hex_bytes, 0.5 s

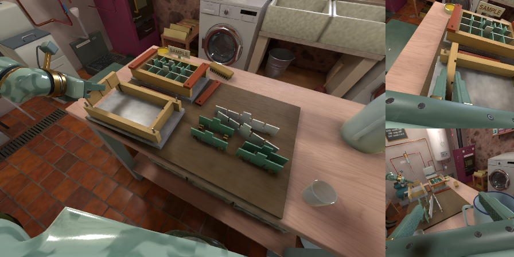R 548 185 148, -65 13 75, 75 0 66, 110. L -316 338 423, 31 63 71, 91 1 -41, 13. Base. Camera 460, 0 81 59, 100 0 0

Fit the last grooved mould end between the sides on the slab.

8008008008008008000007C280D830800800800FFF800800800
